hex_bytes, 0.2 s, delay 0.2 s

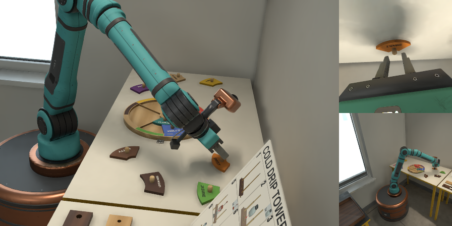R 192 641 1033, 61 74 28, -41 0 91, 34. Base. Camera 687, 2 45 89, 100 -6 0

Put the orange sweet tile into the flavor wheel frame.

80480282C800800800B1C800800800
